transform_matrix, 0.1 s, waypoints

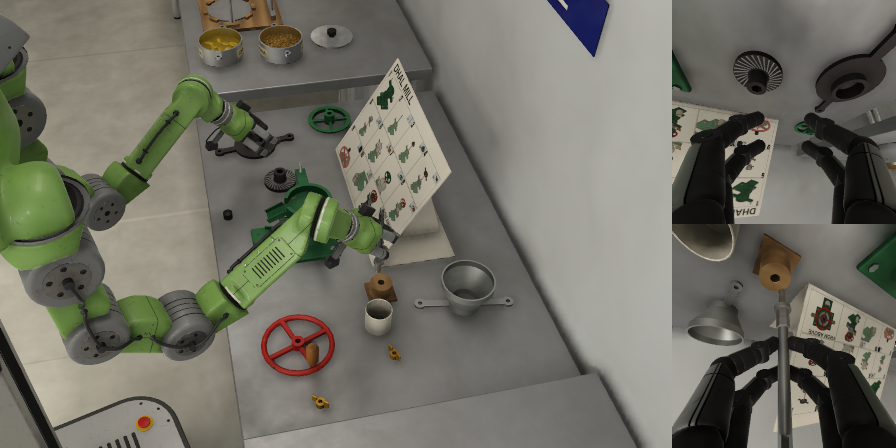R 687 -138 158, 69 18 -71, -25 97 0, 5, tips 18 -11 146, 18 10 146, -18 5 145, -18 -5 145. L 621 318 113, 66 6 -75, -9 100 0, 44, tips 18 30 147, 18 -30 146, -18 -30 146, -18 30 146. Base. Camera 86 -1045 1290, 33 62 -71, 89 -47 1
right matrix: -0.683 -0.250 0.686 0.687 -0.175 0.968 0.178 -0.138 -0.709 0.001 -0.705 0.158; gripper: 0.005; thumb: 0.018 -0.011 0.146; index: 0.018 0.010 0.146; middle: -0.018 0.005 0.145; ring: -0.018 -0.005 0.145
left matrix: -0.749 -0.085 0.658 0.621 -0.064 0.996 0.056 0.318 -0.660 0.000 -0.751 0.113; gripper: 0.044; thumb: 0.018 0.030 0.147; index: 0.018 -0.030 0.146; middle: -0.018 -0.030 0.146; ring: -0.018 0.030 0.146
base: 0.000 0.000 0.000

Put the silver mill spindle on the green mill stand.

right matrix: -0.685 -0.253 0.683 0.676 -0.176 0.967 0.182 -0.104 -0.707 0.004 -0.707 0.195; gripper: 0.000; thumb: 0.018 0.018 0.128; index: 0.018 -0.029 0.118; middle: -0.018 -0.031 0.118; ring: -0.018 0.031 0.118
left matrix: -0.770 -0.087 0.632 0.618 -0.068 0.996 0.054 0.286 -0.635 -0.002 -0.773 0.101; gripper: 0.043; ring: -0.018 0.029 0.147
base: 0.000 -0.001 0.001
